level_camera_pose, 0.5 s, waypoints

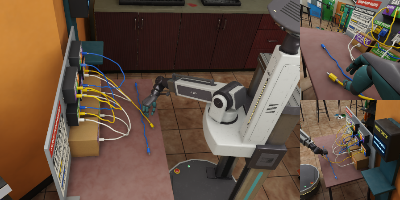R 75 1271 1282, 6 96 -29, -82 -11 -56, 24, tips 15 28 122, 24 67 123, 7 67 123, -9 32 78, -18 32 70. Base. Camera 2095, 4 66 75, 100 -6 0
R519818571506596471418489444024t500500500i500500500m500500500r500500500l500500500 B500500500

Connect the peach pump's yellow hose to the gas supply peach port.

R523828563503595470411488456024t500499500r500499499l500500501
